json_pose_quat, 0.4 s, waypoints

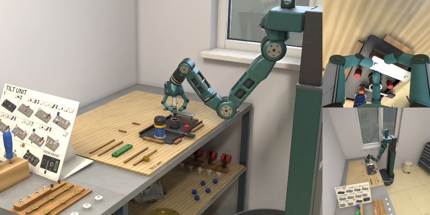R 488 140 835, -5 -3 -100, -100 0 5, 31, tips 0 -16 132, 23 13 137, -24 14 137. Base. Camera -613 2077 1629, 49 -81 -33, -85 -52 0
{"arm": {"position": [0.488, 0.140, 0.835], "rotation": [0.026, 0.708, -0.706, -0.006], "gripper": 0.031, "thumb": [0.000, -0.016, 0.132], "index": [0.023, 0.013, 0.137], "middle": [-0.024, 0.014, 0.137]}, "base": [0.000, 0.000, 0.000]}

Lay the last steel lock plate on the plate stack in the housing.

{"arm": {"position": [0.487, 0.139, 0.821], "gripper": 0.016, "thumb": [0.000, -0.017, 0.132], "index": [0.010, 0.005, 0.128], "middle": [-0.010, 0.006, 0.128]}}
